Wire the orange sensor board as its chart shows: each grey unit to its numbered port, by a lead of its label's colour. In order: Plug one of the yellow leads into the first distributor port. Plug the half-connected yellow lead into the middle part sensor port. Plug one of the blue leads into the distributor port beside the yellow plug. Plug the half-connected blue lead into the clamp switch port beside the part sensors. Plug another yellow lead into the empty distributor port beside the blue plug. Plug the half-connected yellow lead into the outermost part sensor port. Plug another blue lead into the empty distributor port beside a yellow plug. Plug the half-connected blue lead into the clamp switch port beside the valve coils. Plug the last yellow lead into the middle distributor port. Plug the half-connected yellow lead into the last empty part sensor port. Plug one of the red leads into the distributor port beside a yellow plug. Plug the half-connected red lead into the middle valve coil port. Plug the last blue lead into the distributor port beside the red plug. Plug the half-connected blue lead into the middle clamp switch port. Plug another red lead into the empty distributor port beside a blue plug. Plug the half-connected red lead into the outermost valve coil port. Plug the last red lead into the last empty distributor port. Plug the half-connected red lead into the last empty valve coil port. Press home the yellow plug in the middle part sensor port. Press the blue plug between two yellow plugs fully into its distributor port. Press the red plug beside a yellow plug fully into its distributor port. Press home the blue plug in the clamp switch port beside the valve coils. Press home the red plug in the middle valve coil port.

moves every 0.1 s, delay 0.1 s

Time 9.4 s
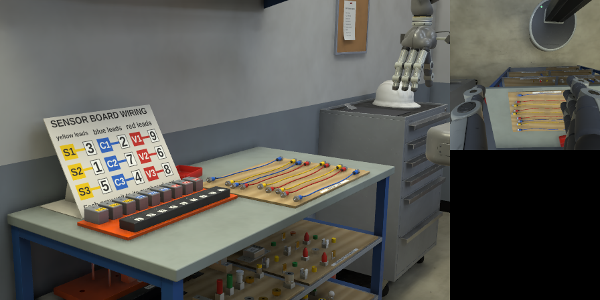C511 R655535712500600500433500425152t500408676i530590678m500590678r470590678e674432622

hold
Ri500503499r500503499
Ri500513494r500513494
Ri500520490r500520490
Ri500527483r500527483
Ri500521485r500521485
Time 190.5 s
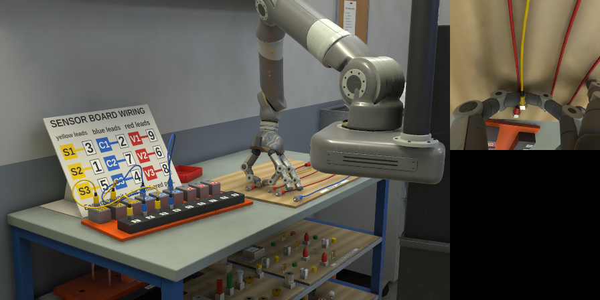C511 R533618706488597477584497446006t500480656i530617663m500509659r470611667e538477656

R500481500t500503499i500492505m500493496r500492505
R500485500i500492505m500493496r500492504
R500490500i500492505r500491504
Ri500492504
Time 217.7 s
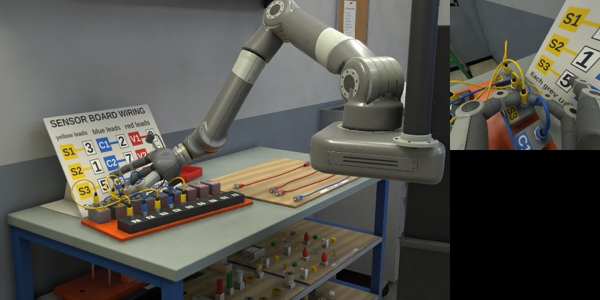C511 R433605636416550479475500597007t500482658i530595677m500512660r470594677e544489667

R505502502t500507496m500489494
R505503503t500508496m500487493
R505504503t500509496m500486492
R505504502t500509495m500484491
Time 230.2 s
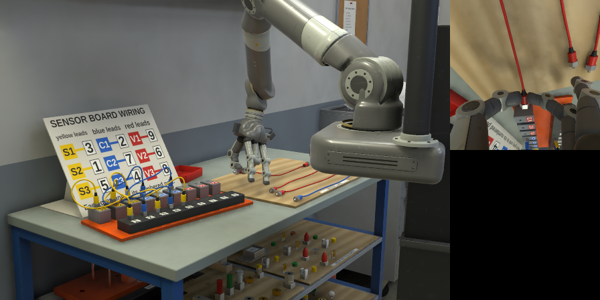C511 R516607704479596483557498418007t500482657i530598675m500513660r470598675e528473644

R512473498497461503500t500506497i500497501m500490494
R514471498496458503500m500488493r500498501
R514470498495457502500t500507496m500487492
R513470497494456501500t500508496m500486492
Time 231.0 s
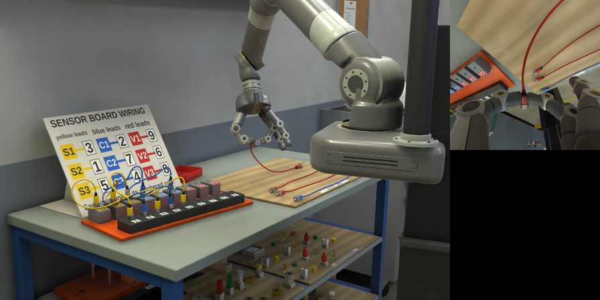C511 R528582702511592462596500527006t500483657i530595676m500512660r470594676e539465647

R508470497494457496500
R508468498495456495500
R506467498495456493500
R504467497496457491500
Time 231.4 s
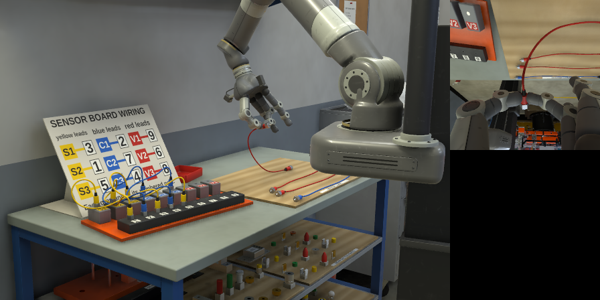C511 R533569701538588472559500581006t500483657i530595676m500512660r470595676e539459640

R500468498498457490500
R497469499499457490500
R493471501500457491500e512477468
R489475505501456494500
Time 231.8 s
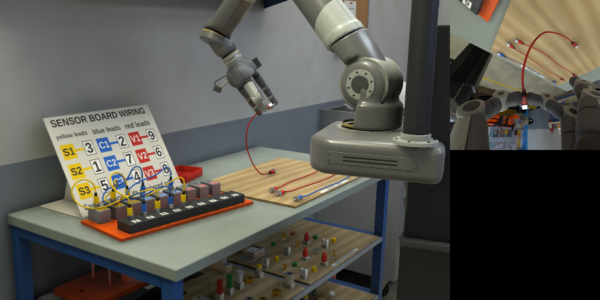C511 R534554701558582502498500600006t500483657i530595676m500512660r470595676e539450626

R484480508501456497500
R479483510500456500500
R475488512498457502500
R473492514496457503500
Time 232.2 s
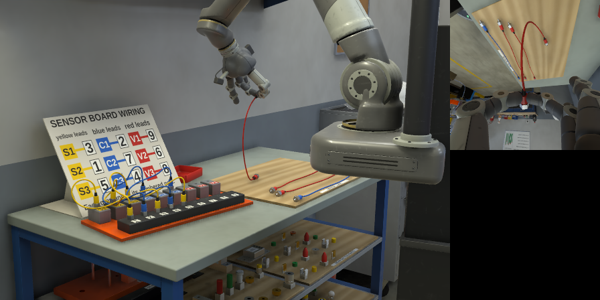C511 R527545706548579539436500577006t500483657i530595676m500512660r470595676e550440614

R473496513494457504500
R474500509493458504500
R479504504493464503500
R484507500493469502500
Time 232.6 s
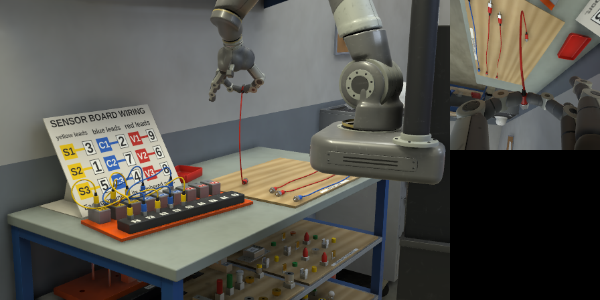C511 R515543711514584552403501523006t500483657i530595676m500512660r470595676e561435611

R487509497493471502500
R491511493493472501500
R493514489493473499500
R493517487492473498500
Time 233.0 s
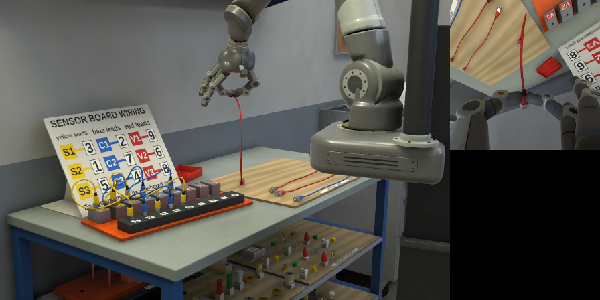C511 R508547709491589544403501478006t500483657i530595676m500512660r470595676e567434613

R494522483491472497500
R497526478491470496500
R499529474491468495500
R499535468491464492500
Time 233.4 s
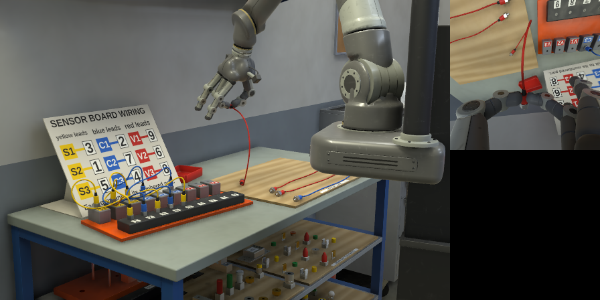C511 R506556702481594527421502438006t500483657i530595676m500512660r470595676e570435619

R499539464491460490500
R499541464493459488500
R500541465496459487500
R501541466498459487500
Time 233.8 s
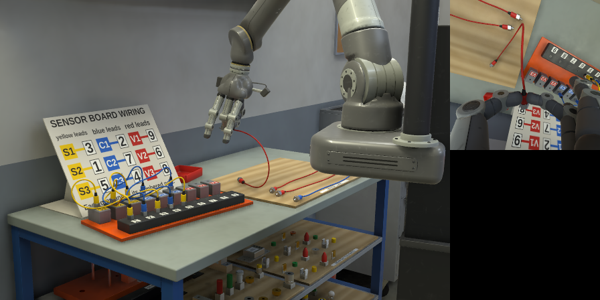C511 R506573686486599505469501405006t500483657i530595676m500512660r470595676e568440630

R502542468500459486500
R503543470502459486500
R501539473505463486500e466516506
R497529476508472485500e464515500
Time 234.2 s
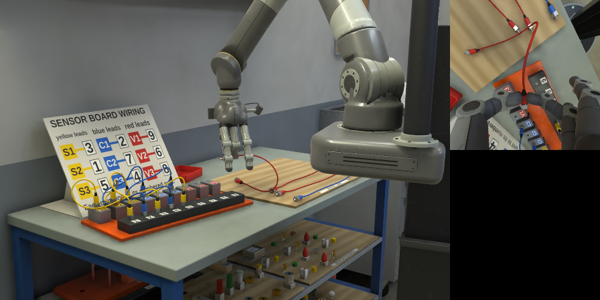C511 R507591672505600502532500405006t500483657i530595676m500512660r470595676e558447637

R493520479510480484500e460515493
R490514480512484483500e455517486
R486507481515490482500e453520482
R483501482518495481500e449524477
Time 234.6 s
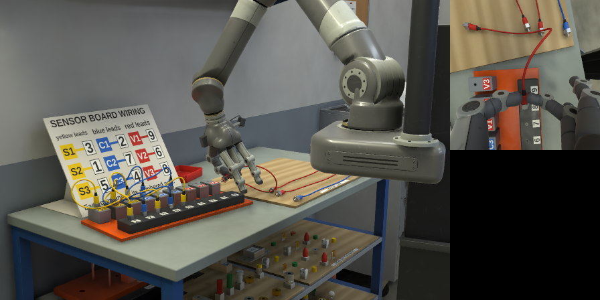C511 R505602663525595520564499423006t500483657i530595676m500512660r470595676e541454635

R482499482519497481500
R479498481519498481500
R477497480520499480500
R477498480519499482500
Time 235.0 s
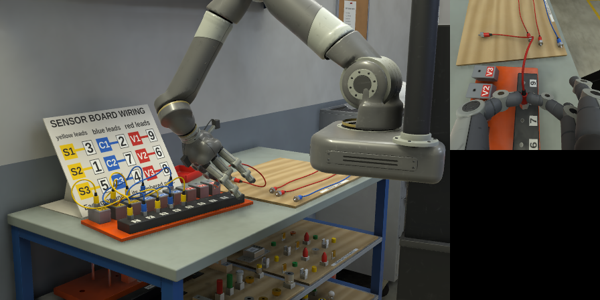C511 R498601656547576544569499428006t500483657i530595676m500512660r470595676e519466624

R478503480514500488500
R483505483508500494500
R489505488t500507496i500499500m500486491r500499500
R493504493t500505498m500490494r500499501
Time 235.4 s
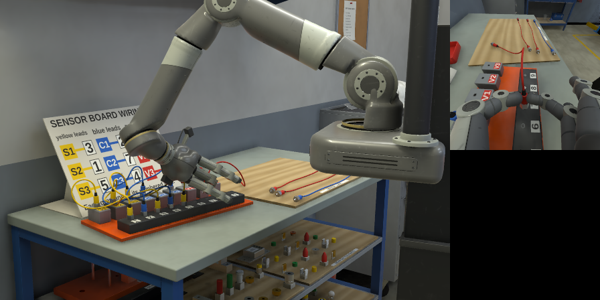C511 R489602648560556558570500428006t500483657i530595676m500512660r470595676e503481609

R495503496t500503499m500492496
R497502498
R499501499t500504498
Ri500501500
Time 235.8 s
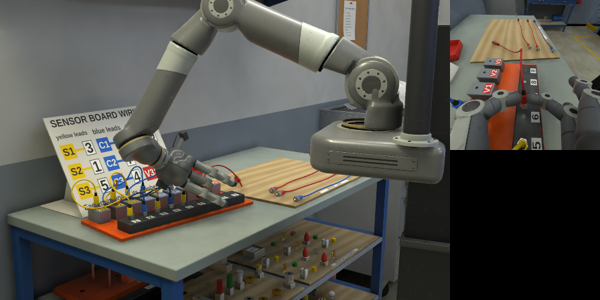C511 R487603645560555558570500428007t500482658i530594676m500512660r470594677e501484607

hold
hold
R496504497
R493508495
R494508496
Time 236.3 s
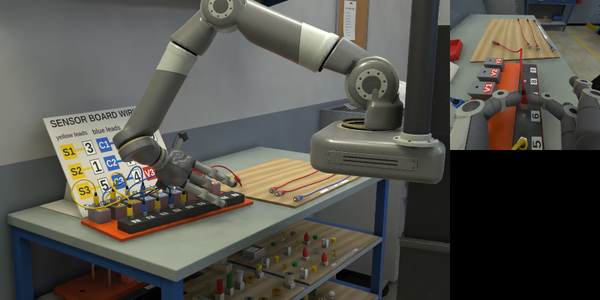C511 R486604645560555558570500428007t500482658i530595676m500512660r470594677e501485607

R498506498
R500504499
R499504499
R497503497501500499500t500505497m500491494r500501499
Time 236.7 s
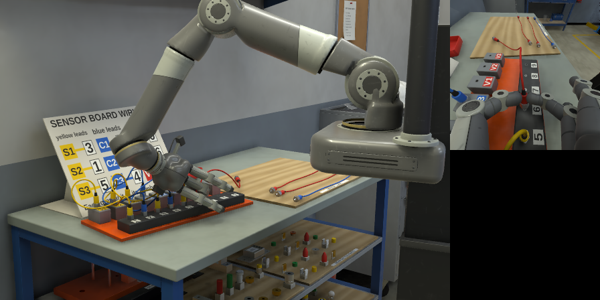C511 R484606644560555558570500428007t500482658i530595676m500512660r470594677e499487606

R496502495t500506497m500489494
R495502493t500507497m500488493
R495503494t500508496m500486491
R495504494m500484490
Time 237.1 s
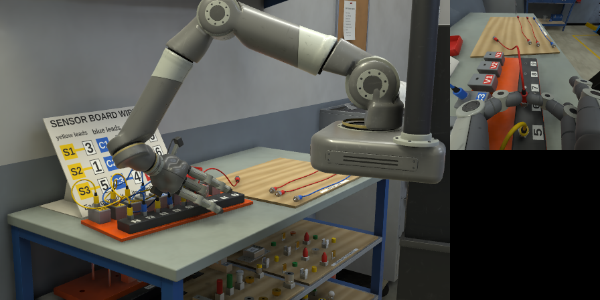C511 R483607642560555558569500428006t500483657i530595676m500512661r470594676e499488605

R496504495t500509495
R497504497
hold
hold
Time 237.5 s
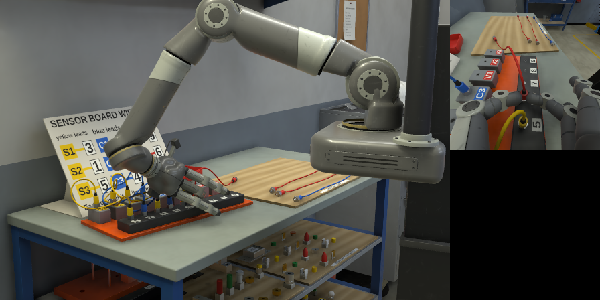C511 R482608640560555558570501428006t500483658i530595676m500512660r470595676e498490604

hold
hold
hold
R500503500
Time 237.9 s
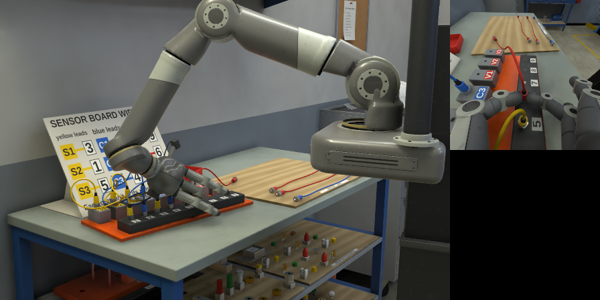C511 R482608640560555559570501428006t500483658i530595676m500512660r470595676e498490604

R500504500
R500506501
R501508501
R502510501
R502511502
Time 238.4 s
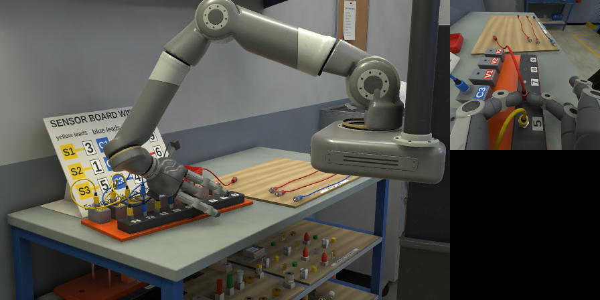C511 R481608640560555558570501428006t500483658i530595676m500512660r470595676e498491604

R502511502
R502512502
hold
hold
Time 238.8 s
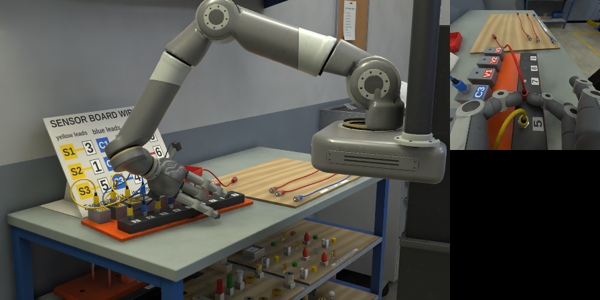C511 R482609640559556558569502428007t500483657i530595676m500513660r470595676e498491605

R502511501
R501508501
R500504500
R500501500
R500499501
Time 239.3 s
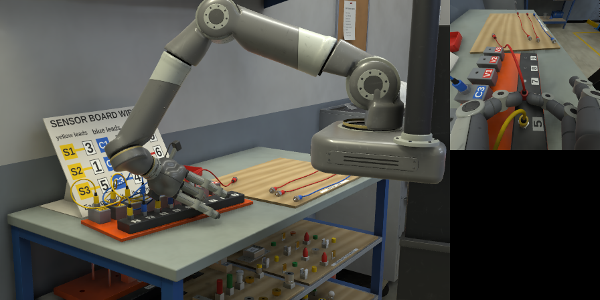C511 R482609640559556558569501428007t500483657i530595676m500513660r470595676e498490605

hold
hold
Rt500508496m500486492
Rt500505497i500499500m500490495r500499501
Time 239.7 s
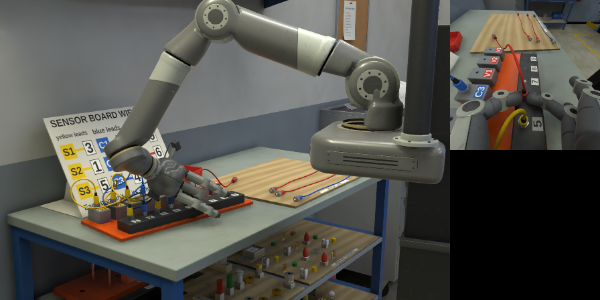C511 R482609640560556558570500428006t500483658i530595676m500513660r470595676e498490604

Rt500506497m500488494
Rt500507496m500487493
Rt500504498m500492496
Rt500501499m500499499r500501499
Rt500499500m500501500
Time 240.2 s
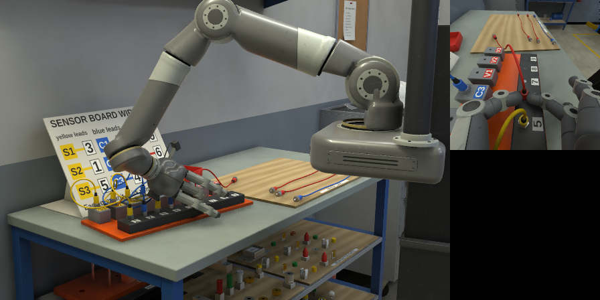C511 R482609640560555558570500428006t500483658i530594676m500513661r470594677e498490604

Rt500497500m500503500
Rt500495500m500504500
Rt500493500i500506498m500508500r500505498
Ri500515492m500508499r500517491
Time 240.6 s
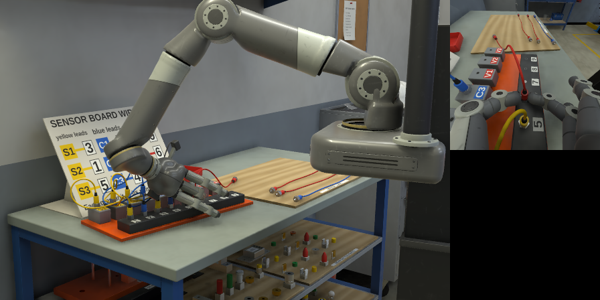C511 R481609640560555558570501428013t500480658i530594676m500516661r470595676e498490604

Ri500517491r500520488
Ri500516490m500502500r500518488
Ri500514490r500514490
R500497499i500512490r500509493
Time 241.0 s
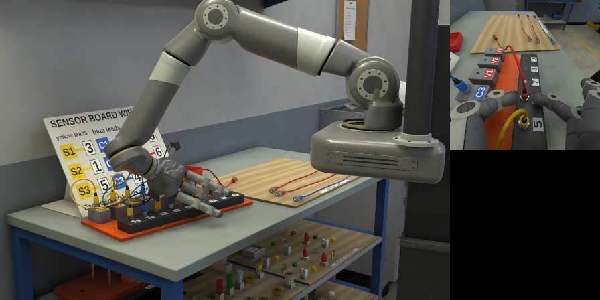C511 R481609640560555558570501428024t500476657i530613666m500523660r470617663e498490604

R500489499i500509493r500505496e503494501
R500480497
R501473495500501500500r500503497
R504468490498500501500r500502498
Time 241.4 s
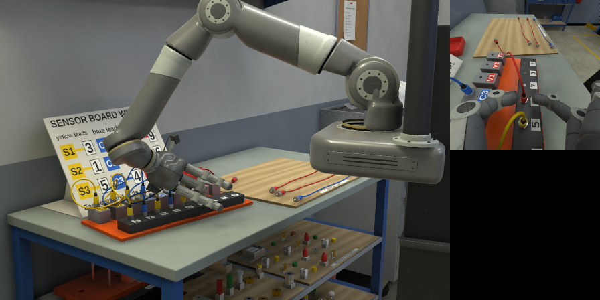C511 R481603640560555559570500428024t500475658i530624657m500523660r470623658e499487604

R513465484496500503500
R517464482493500507500r500503497
R513466487488501512500
R508468493484501516500
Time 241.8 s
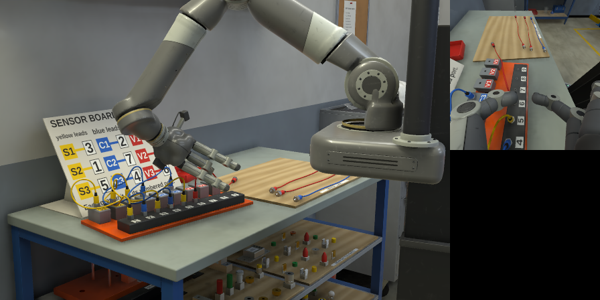C511 R486588633554565554570500429024t500475658i530624657m500523660r470622659e509470604

R505468499482502519500
R504468503480503520500
R504468506479505521500
R507470518482511520500
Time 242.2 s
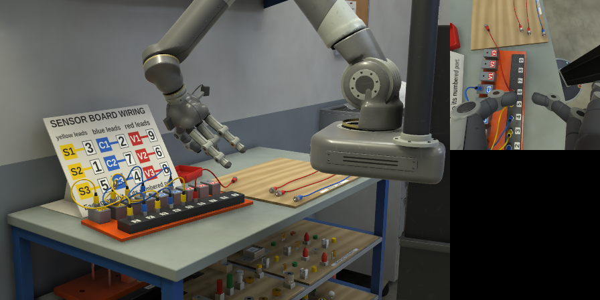C511 R488576632536586535569501427024t500475658i530624657m500523660r470622659e534448611

R511472531485519519500
R514480543488527516500
R516490552492533512500
R516502556496536509500
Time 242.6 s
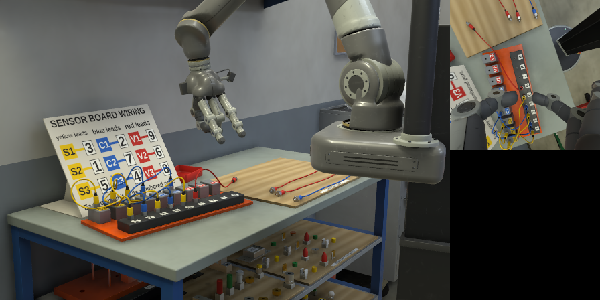C511 R493564646514599507541500409024t500475658i530624657m500523660r470622659e557437614

R516510555498537507500
R516516552499537506500
R516519551500538505500
R515523550501538505500
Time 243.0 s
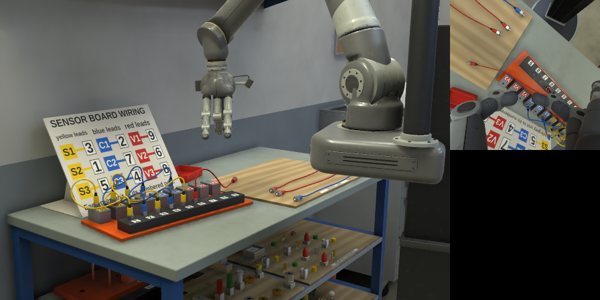C511 R500569669505600498485499401024t500475658i530624657m500523660r470622659e560439623

R513525549502538505500
R512526548503539505500
R511527546504540505500
R509529544505541504500
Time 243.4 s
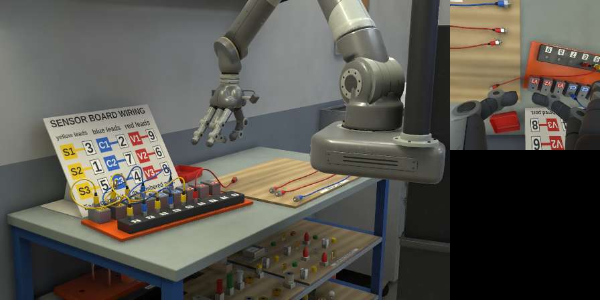C511 R505580691497600500432498427024t500475658i530624657m500523660r470622659e558445635

R507530543505541503500
R504531540506541503500
R503531537507540502500
R503527532507535501500
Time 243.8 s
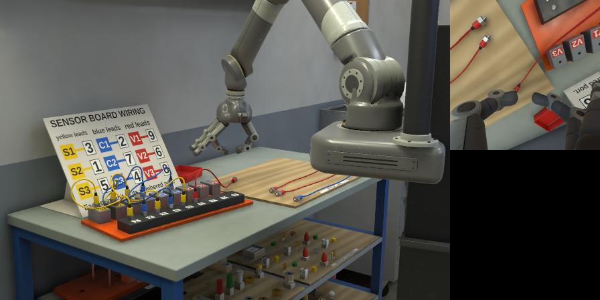C511 R508594710496599509402497482024t500475658i530624657m500523660r470622659e551454643

R502522526506528500500
R501515517504519500500
R500509510503511500500
R499504505502506500500
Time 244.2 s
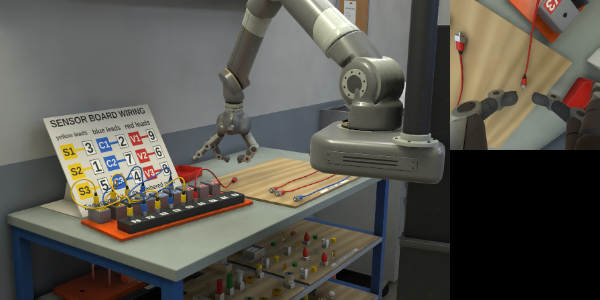C511 R510602720500599516402497520024t500475658i530624657m500523660r470622659e540463646

R499502502501503500500
R500501501
R500501500500501500500
hold
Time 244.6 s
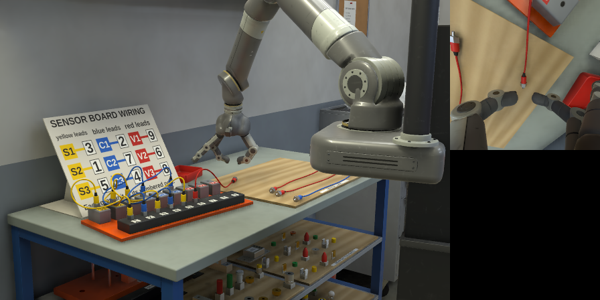C511 R510603721501598517403497525024t500475658i530624657m500523660r470622659e538465646

hold
hold
R500507500502500499500
R500514500504500499500
R499521500505500499500
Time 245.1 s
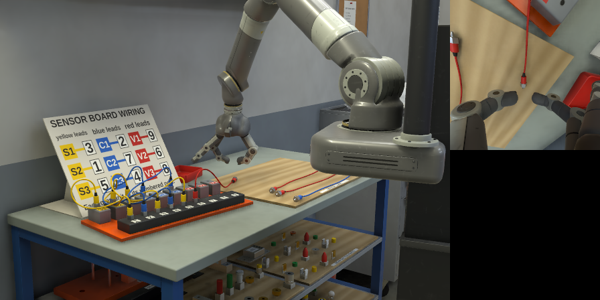C511 R510604721502598518403497525024t500475658i530624657m500523660r470622659e537465646

R499524500506500499500
R500523499504500499500
R500519499502500499500
R501515500
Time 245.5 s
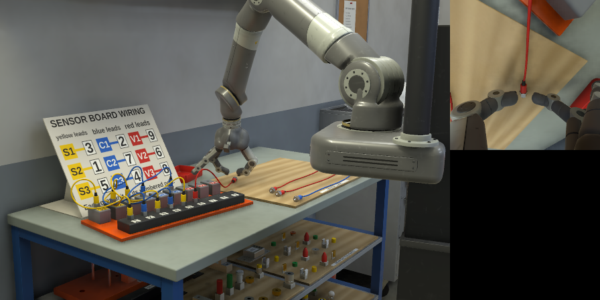C511 R509614721503597525403497525024t500475658i530624657m500523660r470622659e531471646

R500513500501500500500
R500510500
R500506500
R500503500
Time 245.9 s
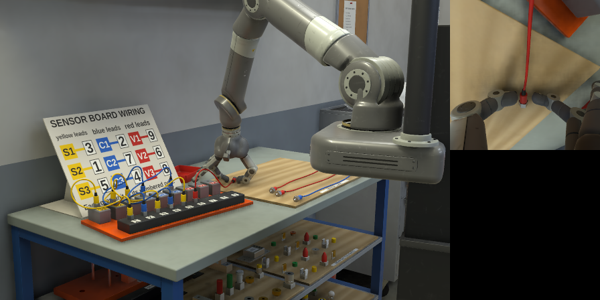C511 R509620721504597526403497525024t500475657i530624657m500522660r470622659e529475647

hold
Rt500500501
hold
Rt500503501m500496500r500502498
Rt500504501m500495500
Rm500495500
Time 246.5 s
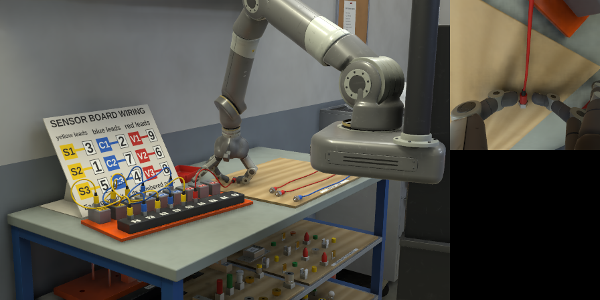C511 R509620721504596526403497525022t500476657i530624657m500522660r470622659e529475647

Rt500503501m500495500
R500503499t500503501m500495500
Rm500495500
Rt500503501m500495500
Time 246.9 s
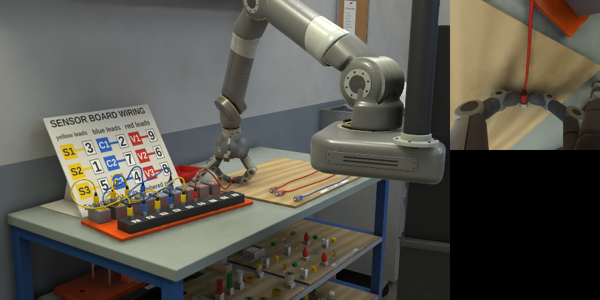C511 R510620721504596526403497525012t500480657i530624657m500515660r470621660e529475647

Rt500499500m500498499
Rt500503498i500495504m500493496r500500499
Rt500507496i500493506m500488492r500496503
Ri500492506m500487492r500493505
